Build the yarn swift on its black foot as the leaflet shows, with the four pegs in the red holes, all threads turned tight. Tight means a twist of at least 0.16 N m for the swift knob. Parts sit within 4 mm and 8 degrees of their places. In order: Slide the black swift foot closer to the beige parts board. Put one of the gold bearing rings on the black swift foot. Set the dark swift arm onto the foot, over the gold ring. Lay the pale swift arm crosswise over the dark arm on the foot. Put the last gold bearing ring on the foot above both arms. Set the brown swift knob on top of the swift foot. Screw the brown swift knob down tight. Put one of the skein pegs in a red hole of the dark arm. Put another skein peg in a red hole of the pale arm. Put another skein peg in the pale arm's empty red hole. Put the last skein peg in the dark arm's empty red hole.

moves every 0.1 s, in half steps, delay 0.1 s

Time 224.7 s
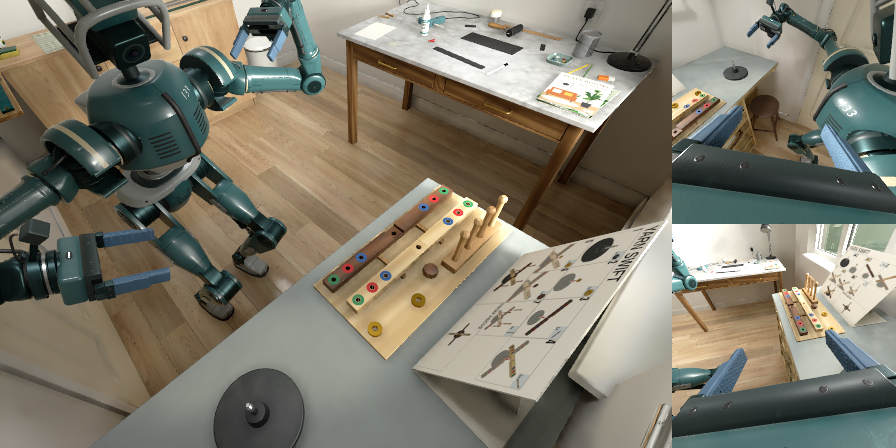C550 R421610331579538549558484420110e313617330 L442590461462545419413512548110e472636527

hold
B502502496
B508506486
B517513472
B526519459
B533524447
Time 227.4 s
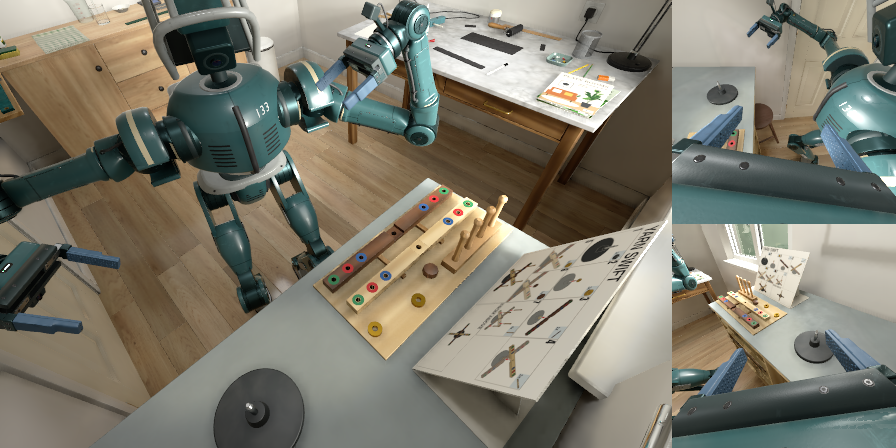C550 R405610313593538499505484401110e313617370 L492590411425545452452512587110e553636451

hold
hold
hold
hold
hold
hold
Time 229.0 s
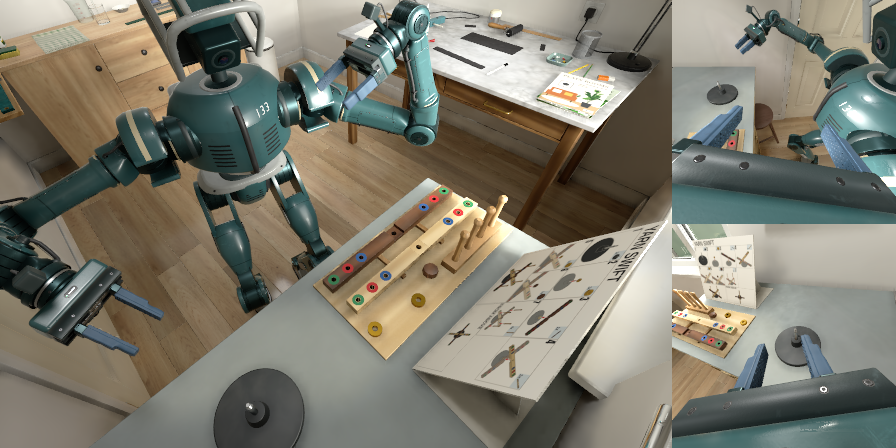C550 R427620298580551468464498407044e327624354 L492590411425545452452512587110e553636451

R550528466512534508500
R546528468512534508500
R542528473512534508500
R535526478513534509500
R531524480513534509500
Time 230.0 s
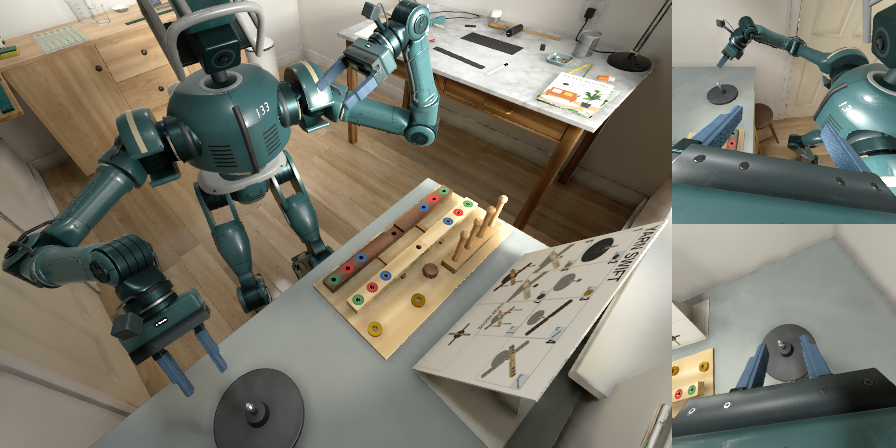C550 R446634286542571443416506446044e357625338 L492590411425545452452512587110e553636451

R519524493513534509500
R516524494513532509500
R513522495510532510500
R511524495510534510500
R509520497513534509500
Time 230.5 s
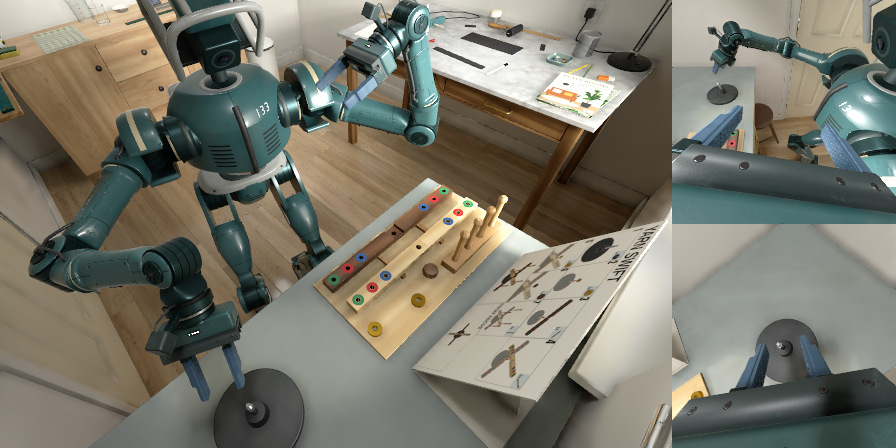C550 R450641284517580443403504475044e373623335 L492590411425545452452512587110e553636451

R509518497512532508500
R513524495508524506500
R517532490507516504500
R515530488503508502500
R512526489
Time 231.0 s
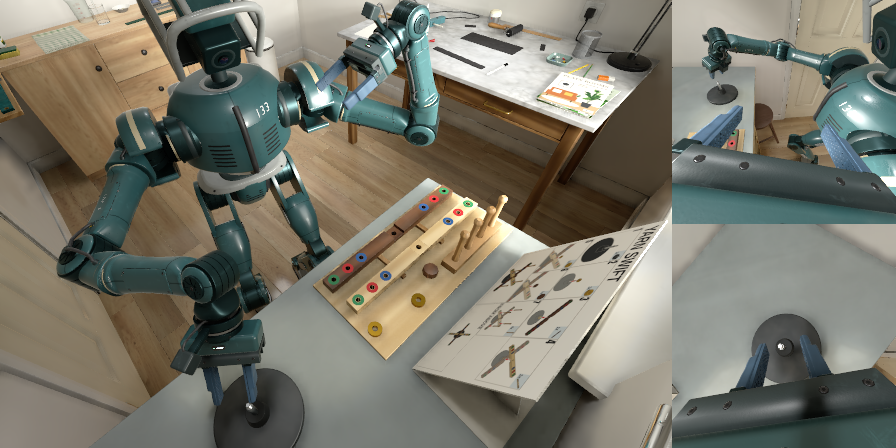C550 R454647282503585447400500495044e385623335 L492590411425545452452512587110e553636451

R506518492
R502512494
R501508496
hold
R501502498
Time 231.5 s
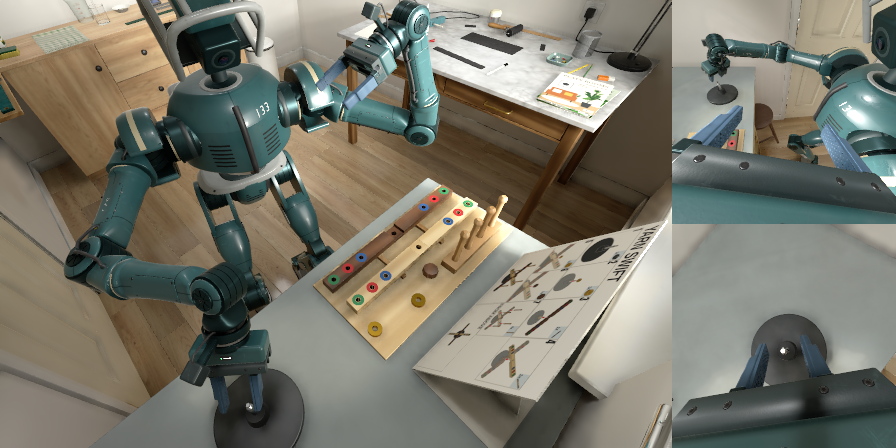C550 R454651280503585447400500495044e385624335 L492590411425545452452512587110e553636451

hold
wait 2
R501512498500500500486
R504524493
R505538489
R506546487500500500484
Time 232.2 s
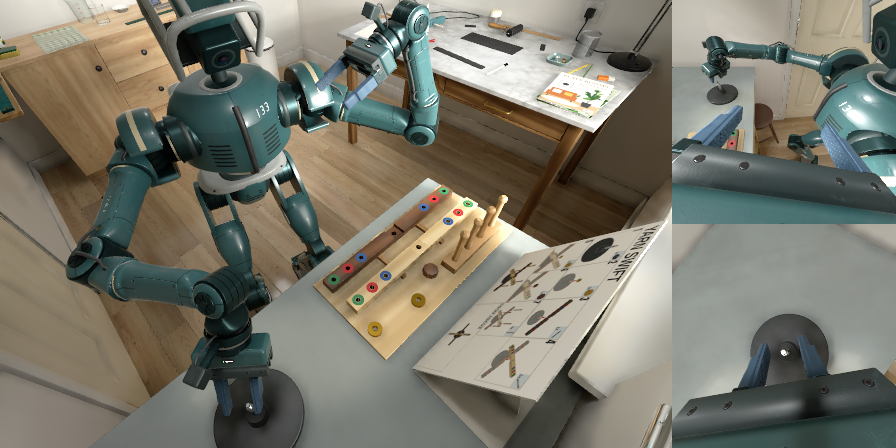C550 R455654279503585447400500495031e386626335 L492590411425545452452512587110e553636451

R506548485
R503544481
R502542479
R502540479
R501536481
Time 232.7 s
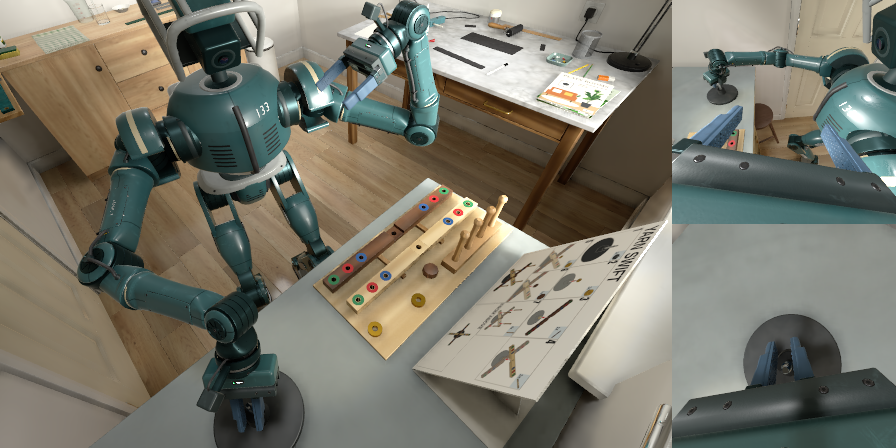C550 R456666275503585447400500495020e388631336 L492590411425545452452512587110e553636451

R501526484
R500512490
R499504497
hold
hold
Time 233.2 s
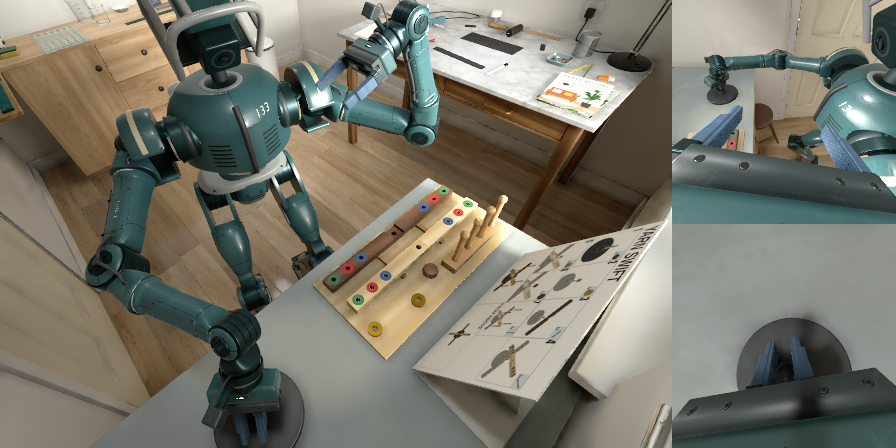C550 R456671272503585447400500495020e389632336 L492590411425545452452512587110e553636451

R504502515
R509506533
R514508551
R522512578
R529512590
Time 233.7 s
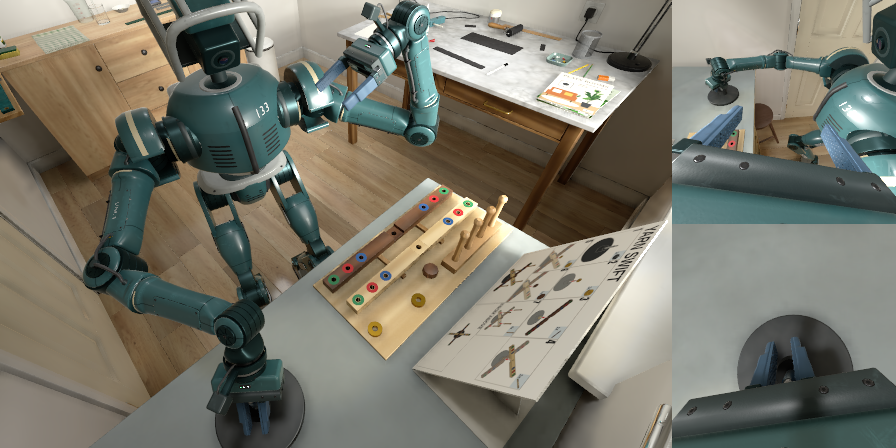C550 R458671279502584445400500496021e387634336 L492590411425545452452512587110e553636450

R530512591
R530512591e506506502
R530512591
R529512590
R529512590
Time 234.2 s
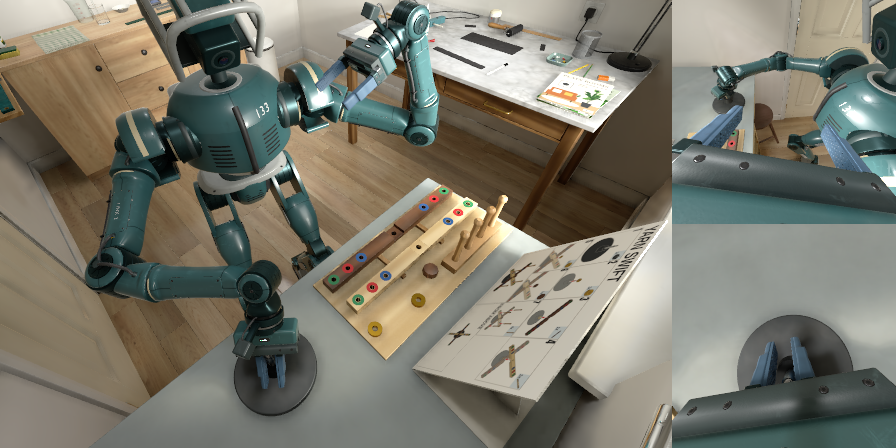C550 R463671298502584445400499496021e388635337 L492590411425545452452512587110e553636451

R528512591
R526512590
R523512581e521502505
R518512563e516490501
R512512542e512492501
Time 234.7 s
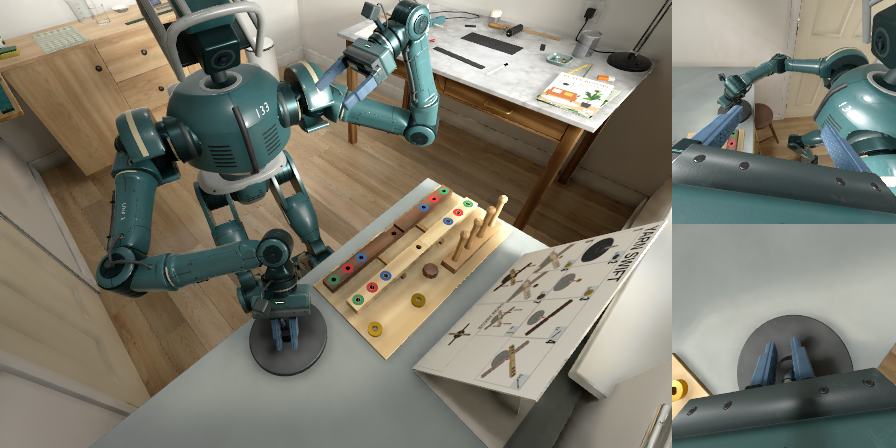C550 R467671314502584445400500496021e392635337 L492590411425545452452512587110e553636451

R508510527506498499522
R508508513
R506506502
R500502490
R499496480
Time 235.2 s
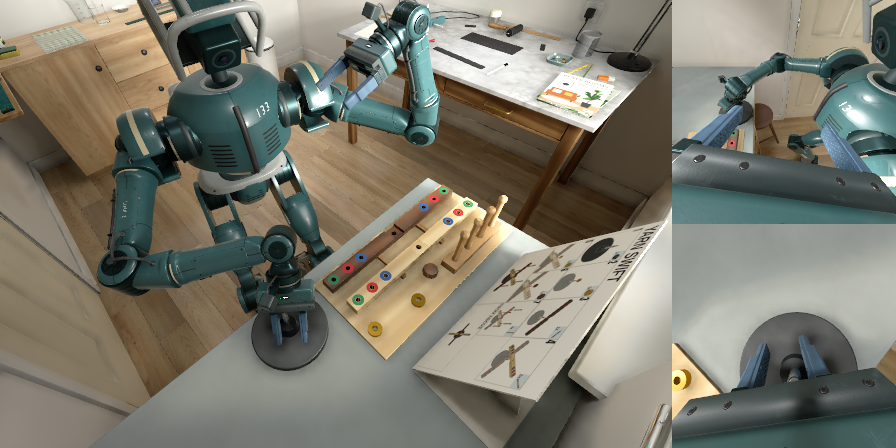C550 R469672314503585447400500494043e393634337 L492590411425545452452512587110e553636451

R500494486
R501498496
hold
hold
R501486506
R500470514
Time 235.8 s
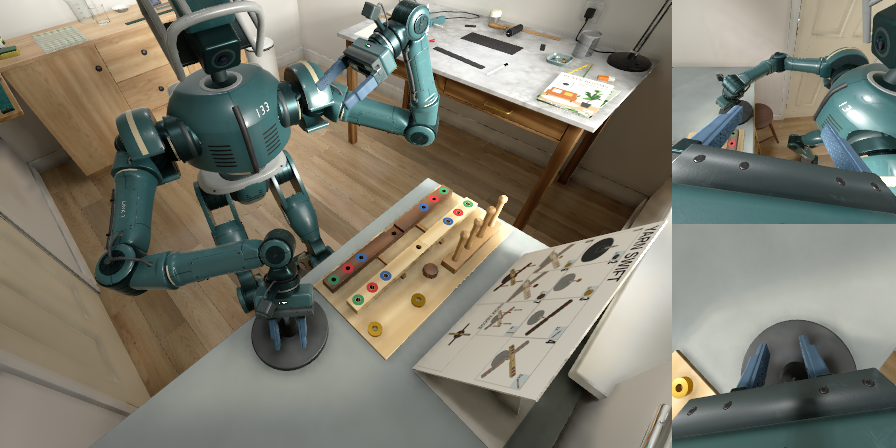C550 R469671312503585447400500495043e393633337 L492590411425545452452512587110e553636451

R499442526e506458495
R494422530e501424491
R478412526497498501500e482406490 Le500500500
R460414516497496501500e458400494
R440424503496494499500e435420497
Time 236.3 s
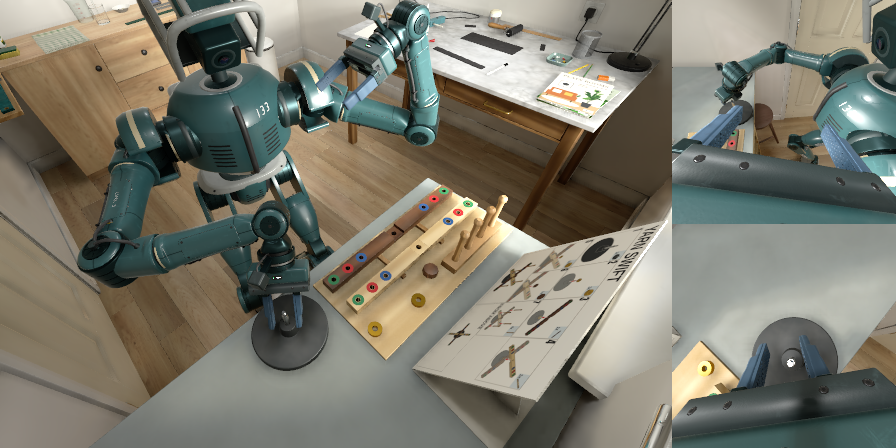C550 R466652319504584446400500493043e389614335 L492590411425545452452512587110e553636451

R426434491492490497500e413448499 L499502497500500500460
R416444484491488499500e402476501 L503508485503496499460
R412450484491488499500 L506518470503490499460
R409454484491490499500 L513532446506480499460
R410456487492490497500 L517546425509472497460
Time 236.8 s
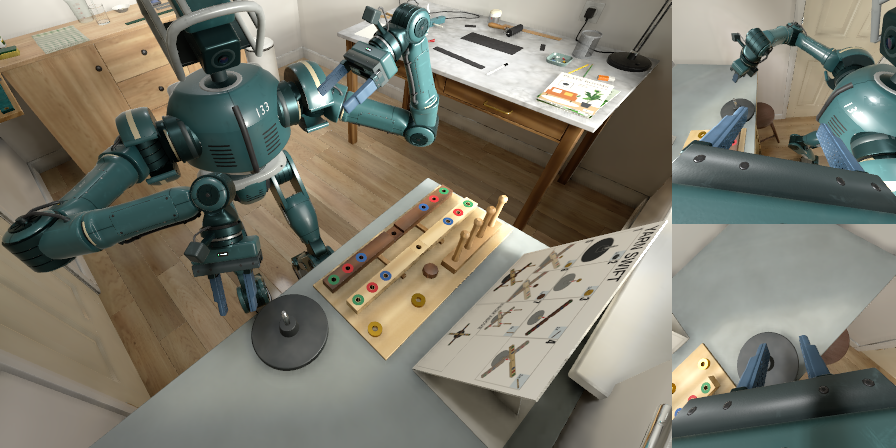C550 R445636317511580440401501484043e364606337 L493592407427546449448511585088e553638451

R409456489492490497500 L521554413511468498500
R407458490493490500500 L523556409511466498500
R406458492493490500500 L524560408511466498500
R408460493494492498500 L525560410511466498500e493516486
R410462494492492497500 L523560412511466498500
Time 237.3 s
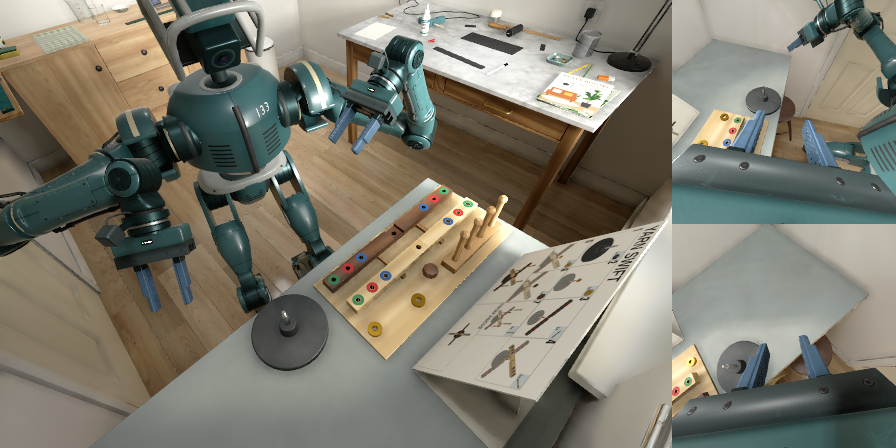C550 R420625314518575436403501474043e337608347 L499607383445553436426504567052e551642451

R416464496494492498500 L523562412511466498500
R435472497496494499500 L522562414509468497500
R461484497497496501500 L524564415509470497500
R482492498 L524566418508472498500
R494498498500500500500 L523566419508474498500
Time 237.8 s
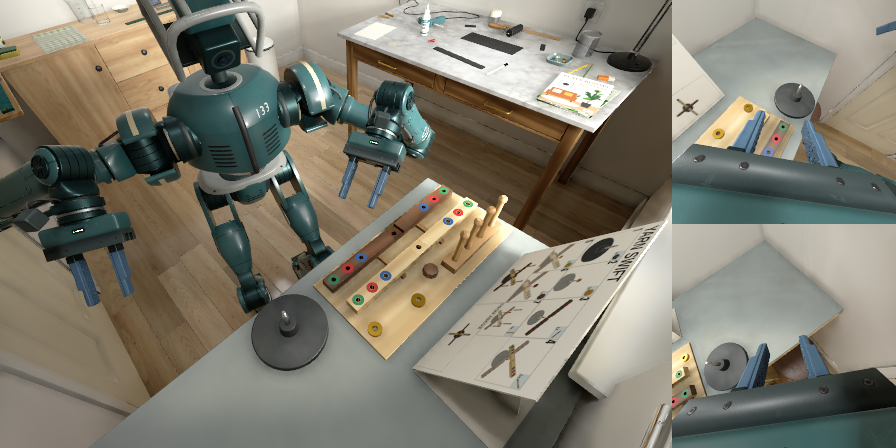C550 R403617313522571434405501469043e323611358 L504624360466561429410501544052e548645444

L521568420508474498500
L521570423508474498500
L522574425508472498500
L522574425509470497500
L520572431509470497500
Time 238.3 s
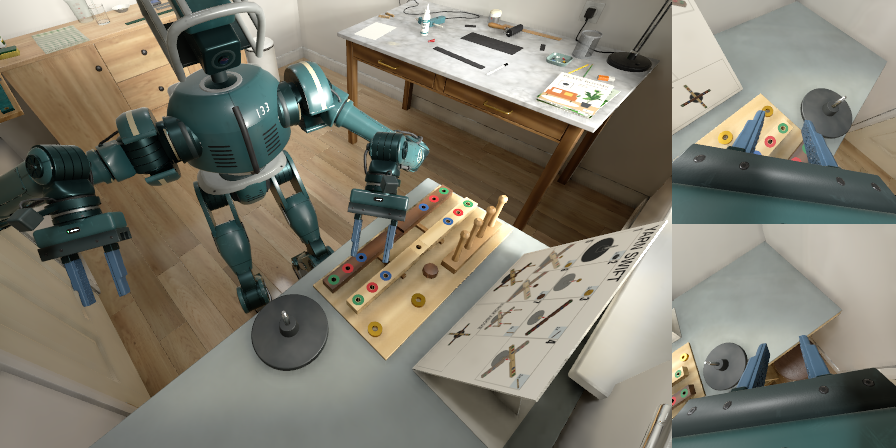C550 R402617313522571434405501469043e323611358 L510643340484567428402499521052e542650434

L518566437508472498500e467520463
L514562447
L509556455501494498500
L507546468
L501530481
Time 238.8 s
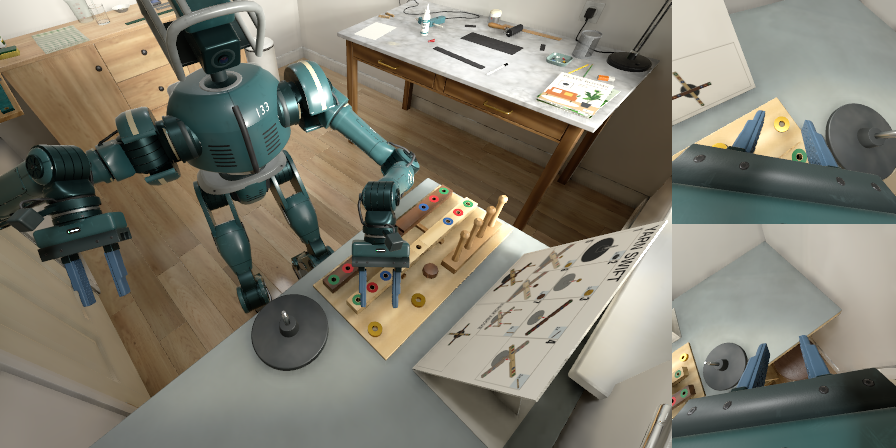C550 R402617313522572434405501469043e323611358 L513659325496571430400500506052e536654428

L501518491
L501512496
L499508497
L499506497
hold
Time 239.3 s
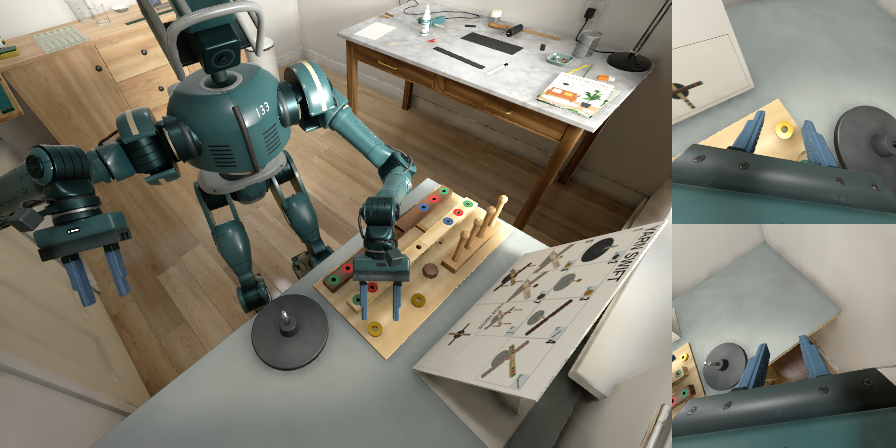C550 R402617313522572434405501469043e323611358 L513663323496571429400500506052e535655428

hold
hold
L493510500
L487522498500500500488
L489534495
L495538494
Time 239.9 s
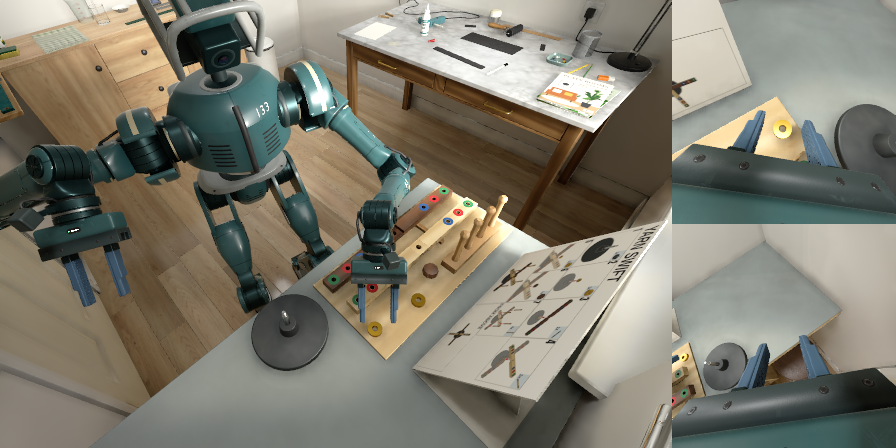C550 R402617313522572434405501469043e323611358 L511667323496571429400500506043e534657428

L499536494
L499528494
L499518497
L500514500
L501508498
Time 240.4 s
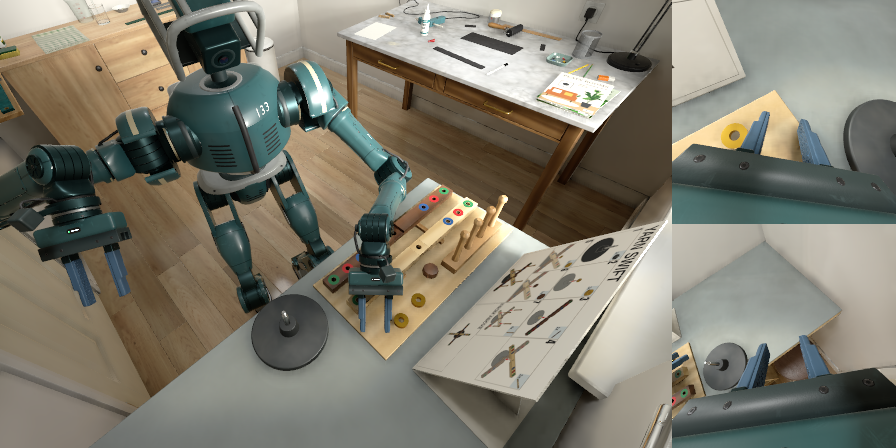C550 R402617313522572434405501469043e323611358 L511674321496571429400500506040e532660429

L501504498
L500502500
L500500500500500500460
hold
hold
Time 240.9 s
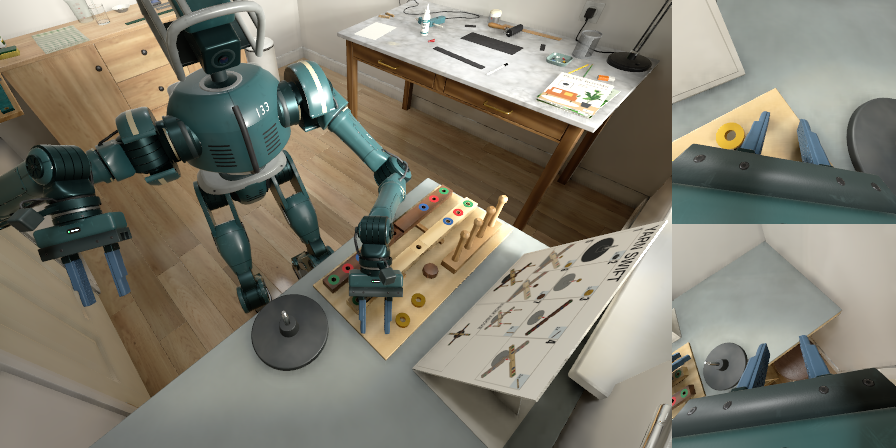C550 R402617313522572434405501469043e323611358 L511675321496571429400500505031e532660429

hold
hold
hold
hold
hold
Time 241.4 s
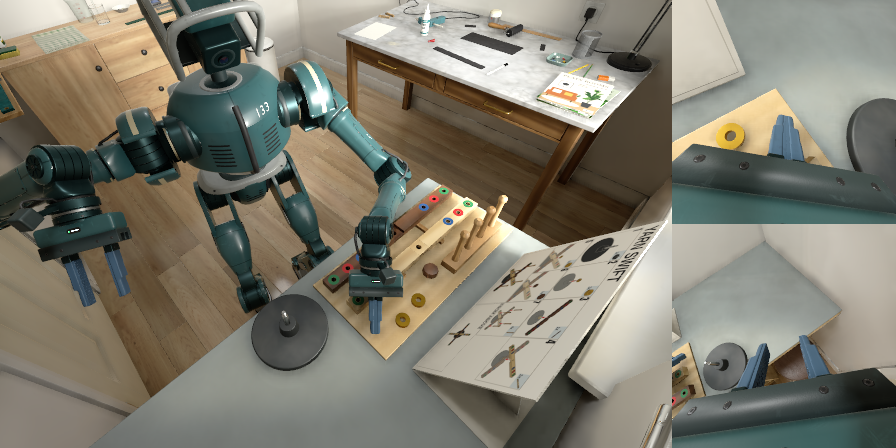C550 R402617313522572434405501469043e323611358 L511675321496571429400500506000e532660429

L503488502500500500540
L508474503500500500540
L517464507499498502540
L528464509499492502540
L540474513497482501534
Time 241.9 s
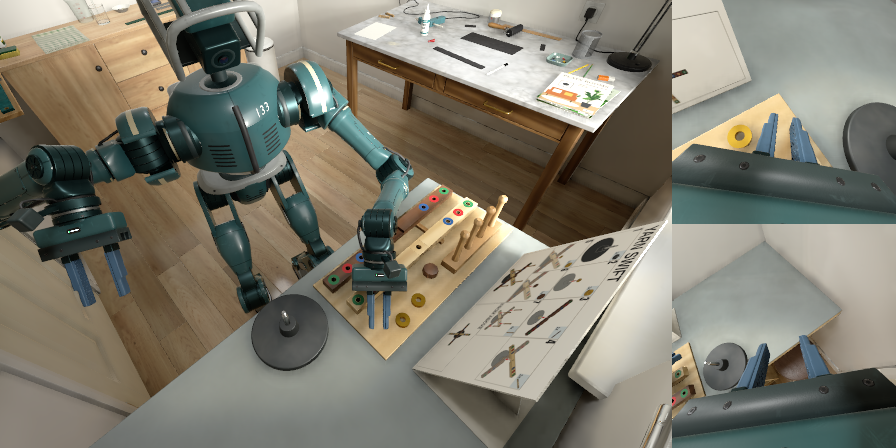C550 R402617313522572434405501469043e323611358 L515669322498570429400500503027e534658429

L546488514496474499500
L543500515497476501500
L534502511498482499500
L526506508
L520510506
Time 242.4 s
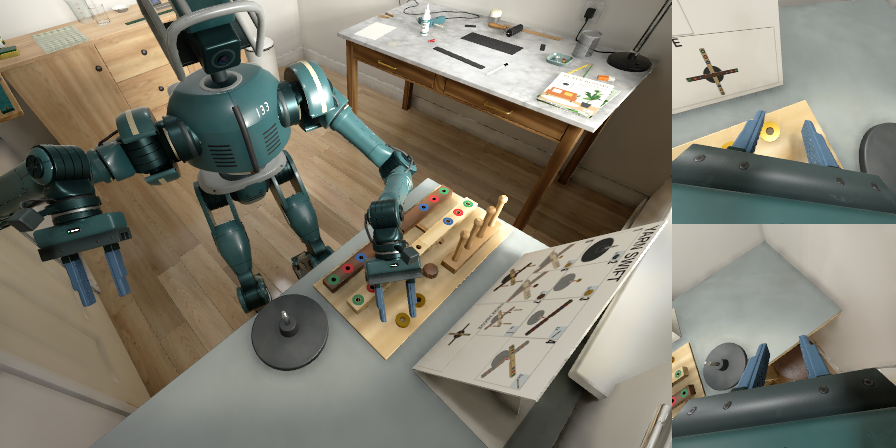C550 R402617313522572434405501469043e323611358 L524668325510569428401500486052e536658433

L515510506
L509506504
L504504501
L503504499
L502502501
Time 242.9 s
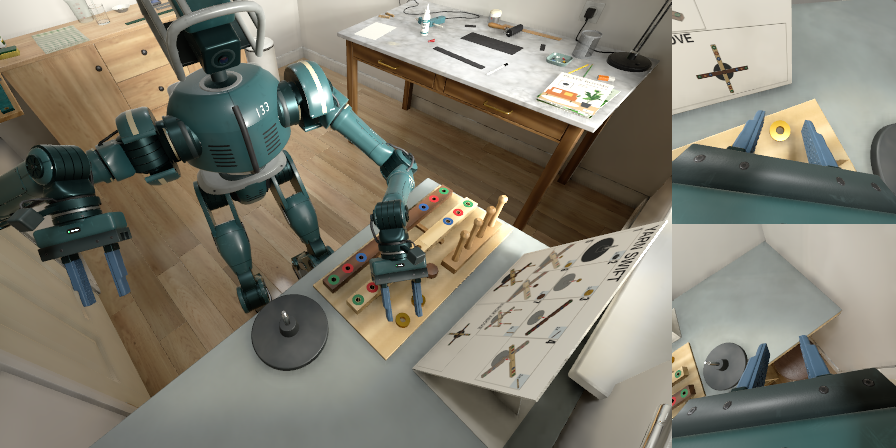C550 R402617313522572434405501469043e323611358 L527670326510569428401500486052e537658434

hold
hold
hold
L500510500500498500488
L500518500
L500522500
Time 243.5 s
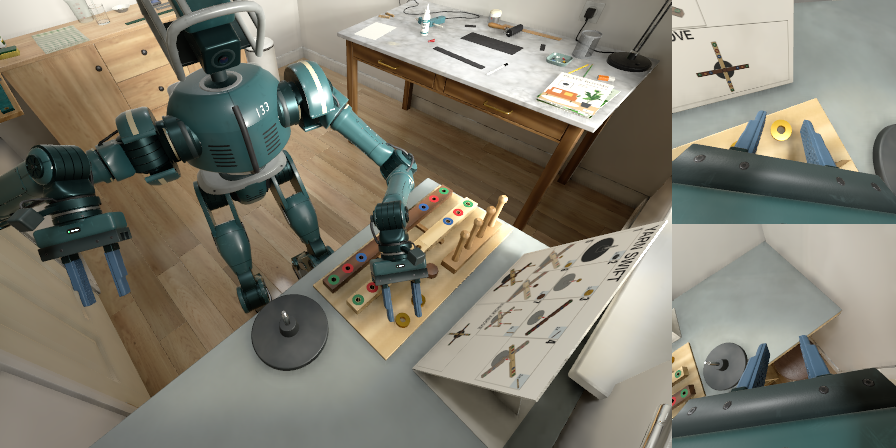C550 R402617313522572434405501469043e323611358 L527671326511569428401500485041e537659435

L500518500
L500514500
L500508500
L502506501
hold
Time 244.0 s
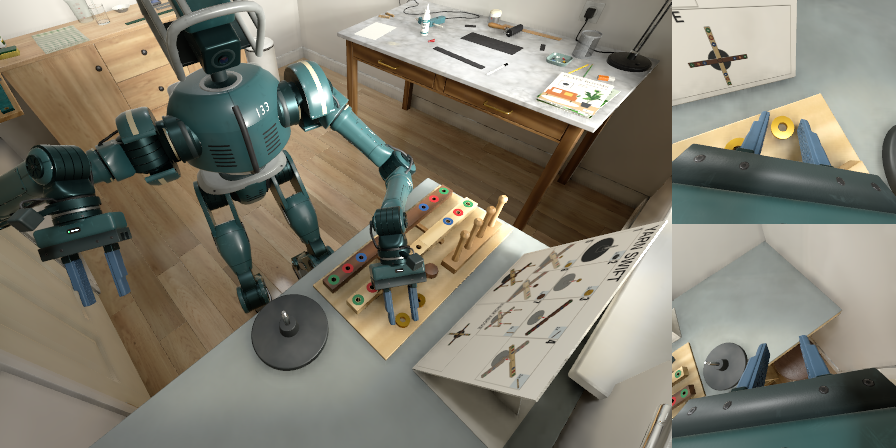C550 R402617313522572434405501469043e323611358 L527675326511569428401500485040e536660436

L500502500
L500502500500500500460
hold
L500500500
hold
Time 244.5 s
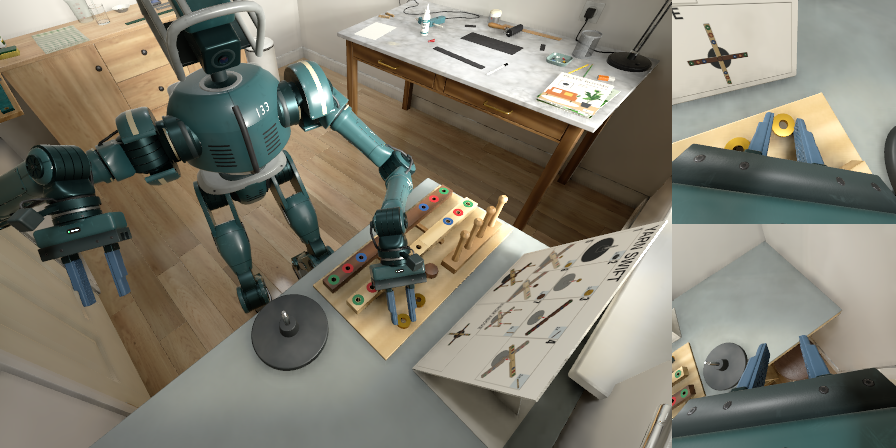C550 R402617313522572434405501469043e323611358 L527675326511569428401500485029e536661436

hold
hold
L500484500
L496466499500502500500
L478444500500504500500
L458430501499506502500
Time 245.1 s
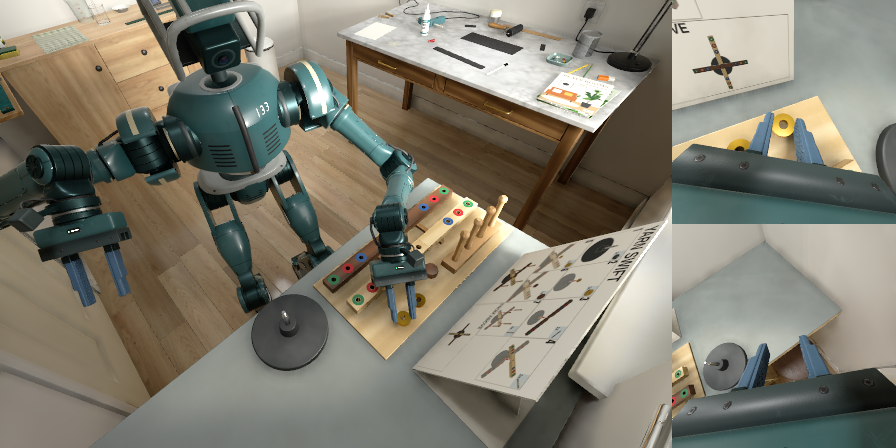C550 R403617313522572434405501469043e323611358 L525669326510569428401500487029e537658434

L431434502499516502500
L411446500500524500500
L401458500500528500500
L397462503500528500500
L396470504500526500500
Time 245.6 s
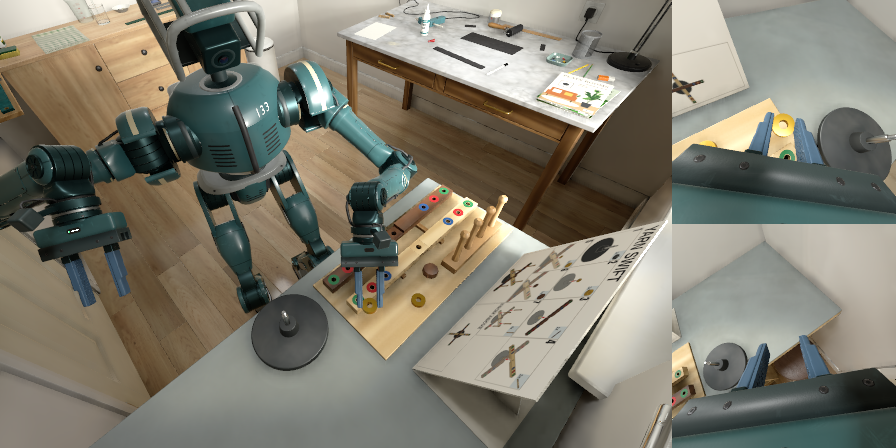C550 R402617313522572434405501469043e323611358 L503655327495569427400500507029e534654426

L394472503500524500500
L394476503500524500500
L396478504500524500500e465498459
L410484504500522500500
L425490504500520500500
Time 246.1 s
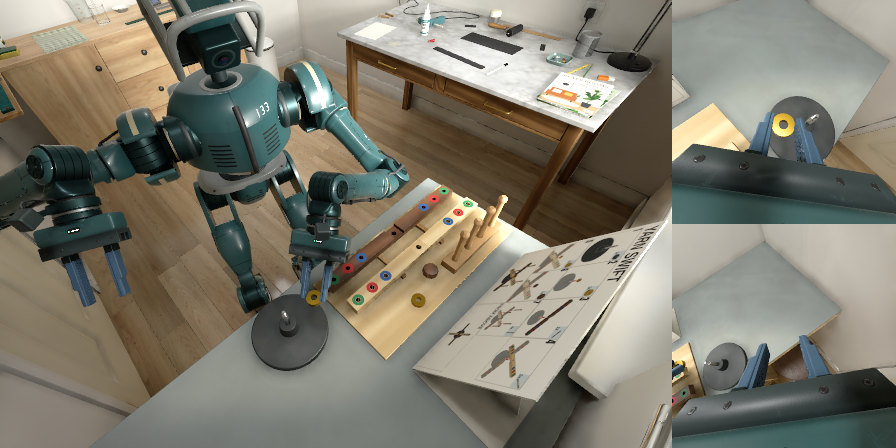C550 R402617313522572434405501469043e323611358 L476648329480569430404500528029e526653416

L449496504501512503500
L466500501
L480502501
L490504500
L496506499
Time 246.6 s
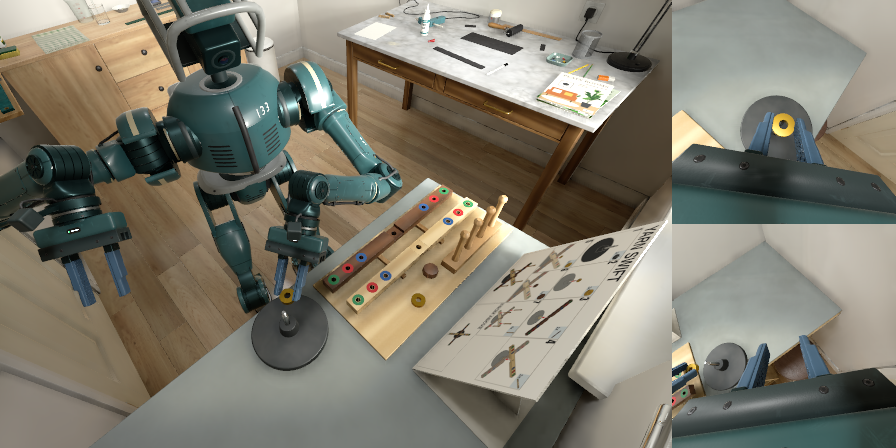C550 R402617313522572434405501469043e323611358 L467648329475569431406499533029e523653413

L498506499
hold
L502500501
hold
hold
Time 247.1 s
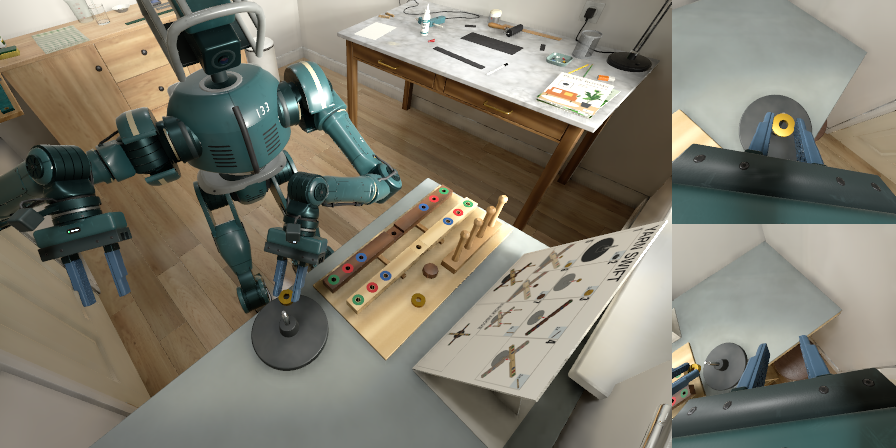C550 R402617313522572434405501469043e323611358 L467649329475569431406499533029e523653413

L500500500
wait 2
L496502488
L491504477
L489506473
L490508476498500499500
L496510485
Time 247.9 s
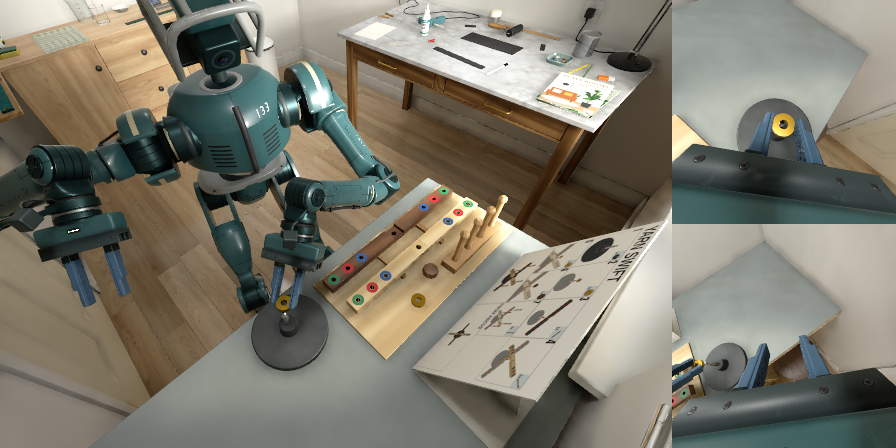C550 R402617313522572434405501469043e323611358 L465650325475569432406499533029e520652410

L499514494
L500518500
L499522502
L500528500
L500534500
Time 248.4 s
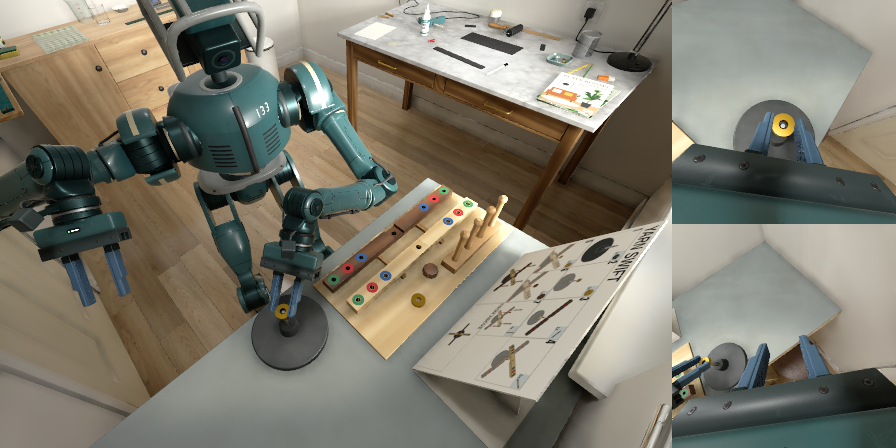C550 R402617313522572434405501469043e323611358 L464655324476568431406500533029e520655412

L502540501
L500546500
R500500500 L500534500
L500526500
L500516500
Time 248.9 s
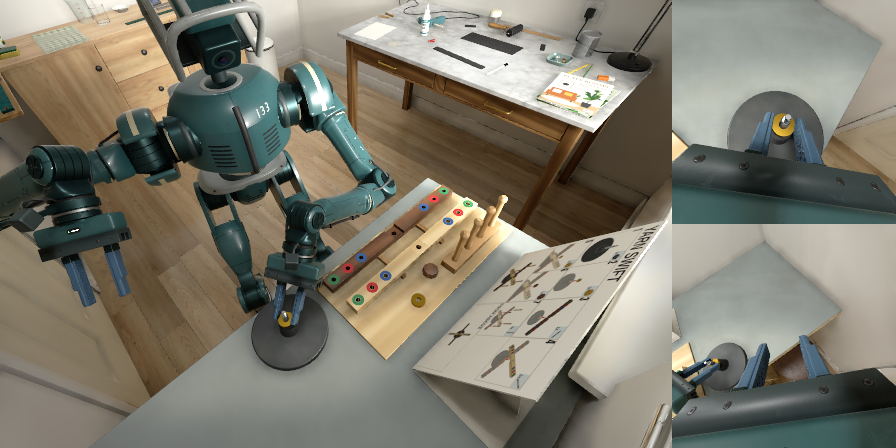C550 R402617313522572434405501469043e323611358 L464664324476568431406499533029e520659415

hold
hold
L500500500501500498517
hold
hold
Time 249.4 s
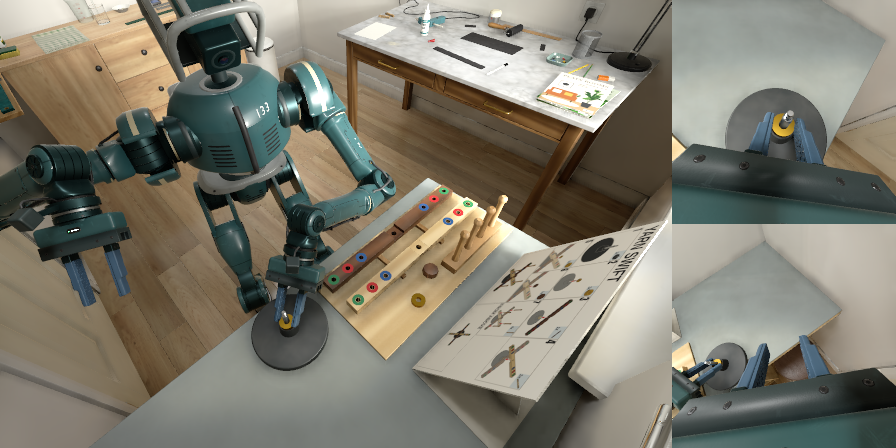C550 R402617313522572434405501469043e323611358 L464666324476569431406500533037e520660415

hold
L501498503
L502486508
L508470517
L518450534
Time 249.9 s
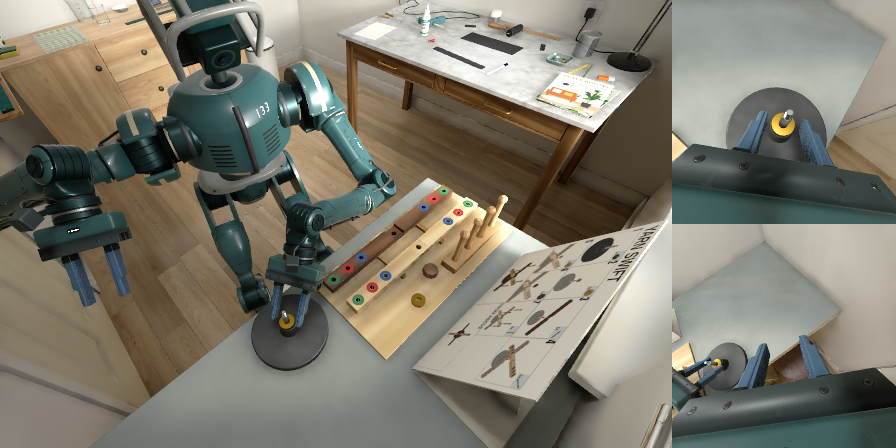C550 R403617313522572434405501469043e323611358 L465664325476569431406500533046e521659415

L531438550499502502512
L549448563499508502500
L568472568502514501500
L577490572502516501500e558504578
L582496572500518500500
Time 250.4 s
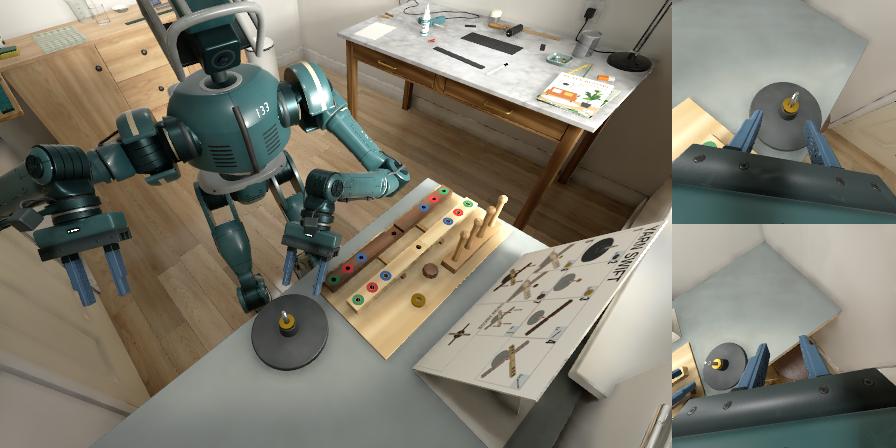C550 R402617313522572434405501469043e323611358 L477652340471568433408499539058e534656428

L582502572500518500500
L581504569500518500500
L582506572500518500500
L580508571500516500500
L579508573500516500500
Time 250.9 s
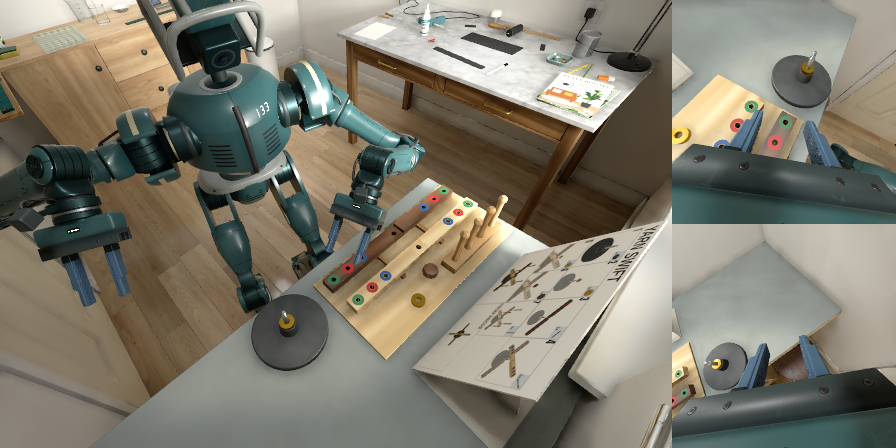C550 R402617313522572434405501469043e323611358 L499653359461568438415500553058e547654455

L577510572500518500500
L579512573501518498500e512480593
L578512574501518498500e505478585
L576514573500518500500
L576518573500520500500
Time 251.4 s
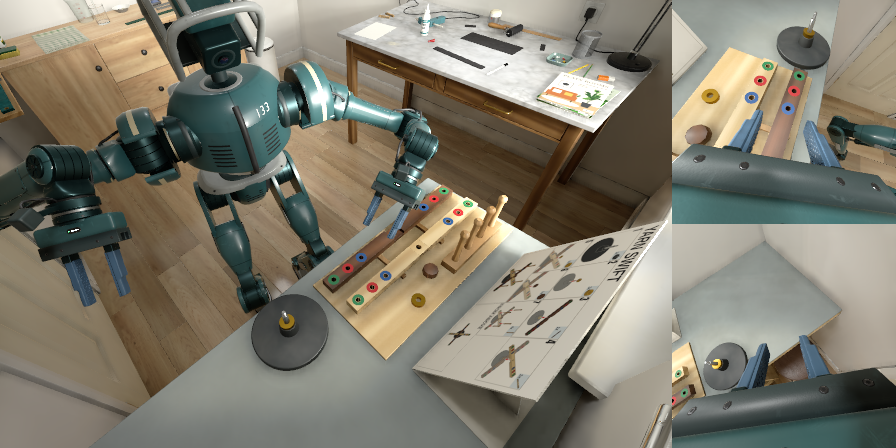C550 R402617313522571434405501469043e323611358 L520656378452568445425500566058e550648479

L566522564502518501500
L555524554500514500500
L537526537501508498500
L521524519
L507520504
